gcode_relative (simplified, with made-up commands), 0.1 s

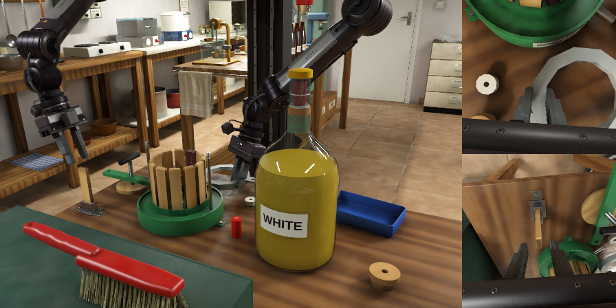R 566 -241 152, 0 34 -94, -100 -1 0, 32. L 305 78 37, 29 -17 -94, -50 -87 0, 18. Base. Camera 1215 558 511, -82 -45 -36, -47 88 -3

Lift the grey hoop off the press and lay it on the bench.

T2 G91 G1 X0.1 Y0.0 Z-5.5 A0.0 B0.0 C0.0 S8.7
